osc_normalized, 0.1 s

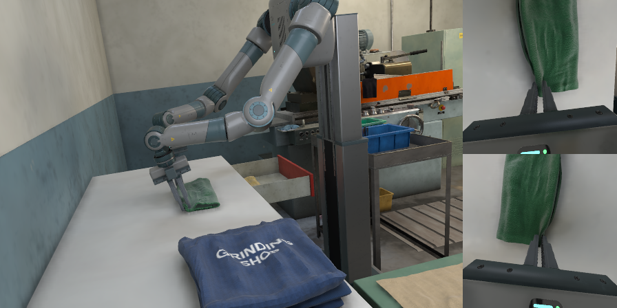R 612 -5 854, -9 11 -99, 100 1 -9, 8. L 616 240 840, -23 -5 -97, -97 1 23, 12. Base. Camera 683 1445 1287, -20 -95 -23, -97 23 -11

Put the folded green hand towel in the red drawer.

[0.000, 0.000, 0.000, 0.000, 0.000, 0.000, 0.91, 0.000, 0.000, 0.000, 0.000, 0.000, 0.000, 0.91, 0.000, 0.000, 0.000]
